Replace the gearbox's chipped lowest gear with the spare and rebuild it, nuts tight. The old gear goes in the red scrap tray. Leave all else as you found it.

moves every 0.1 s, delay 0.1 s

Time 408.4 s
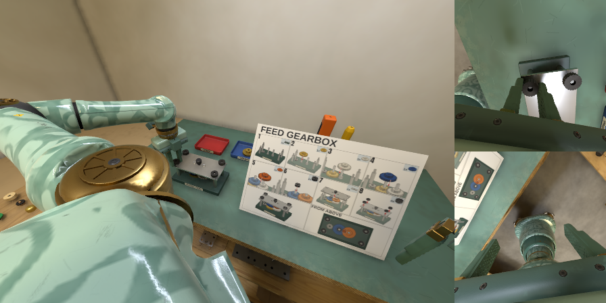C538 R572568258500600499546499411110e594508190 L450604368500600500562500579025e399534318 E562539

L499498500501442500500
L499498500500443500500e503485502
L499498500500443500500
L499498500501442500500e504485502
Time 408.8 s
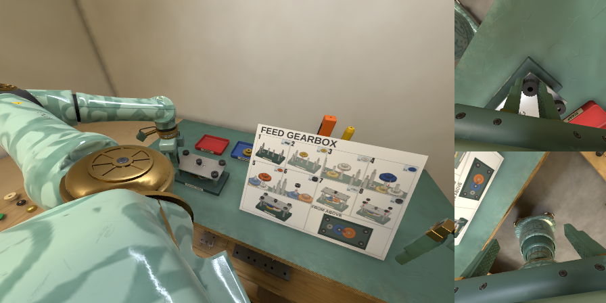C538 R572568258500600499546499411110e594508190 L450605368500600500480500598025e401527320 E562539

L499498500500442500500
L499497500500443500500e505485502
L499497500500443500500
L499497500500443500500e506485503
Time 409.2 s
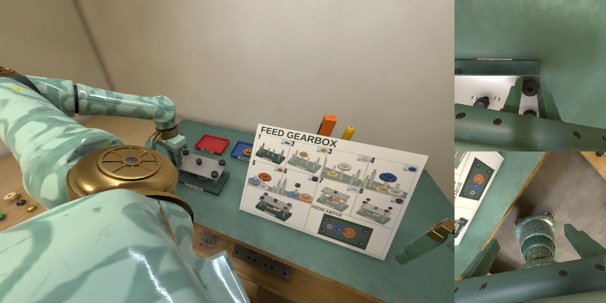C538 R572568258500600499546499411110e594508190 L450604367500600500408500539025e403519321 E562539

L499497500501443500500
L498497500501443500500e507485503
L498497500500443500500
L498497500500443500500e508485503
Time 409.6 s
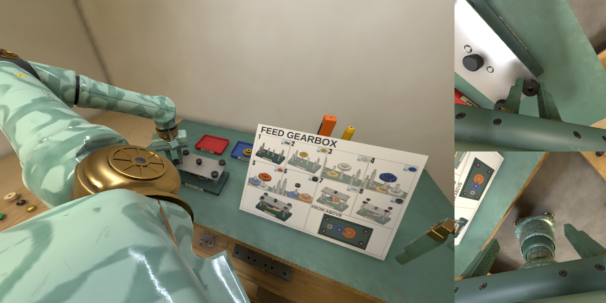C538 R572568258500600499546499411110e594508190 L450605367500600500410500456025e406513323 E562539

L498496500500443500500
L499498500501443500500e510485503
L499499500501443501500
L499499500500447500500e511486504
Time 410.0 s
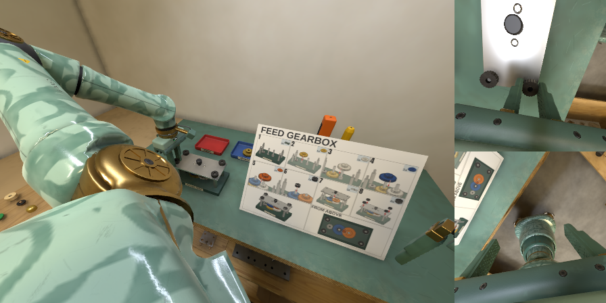C538 R572568258500600499546499411110e594508190 L450604368500600500465500406025e409508324 E562539

L499499500500466500500
hold
hold
hold
